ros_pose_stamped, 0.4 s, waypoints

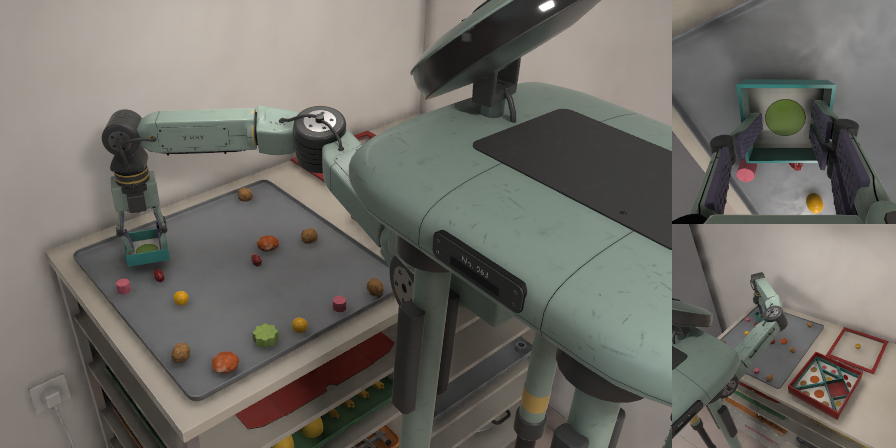R 806 250 50, 1 0 -100, -32 -95 0, 55. Base. Camera -371 615 868, 68 -49 -55, -59 -81 -1
pose: {position: {x: 0.8061, y: 0.2498, z: 0.0499}, orientation: {x: -0.986, y: 0.164, z: -0.004, w: 0.002}}
gripper: {position: 0.0554}
base: {forward: 0.0000, left: 0.0000, turn_left: 0.000}

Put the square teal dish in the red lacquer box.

pose: {position: {x: 0.7650, y: 0.1473, z: 0.0735}, orientation: {x: -0.979, y: 0.203, z: 0.000, w: 0.000}}
gripper: {position: 0.0566}
base: {forward: -0.0001, left: -0.0001, turn_left: 0.000}
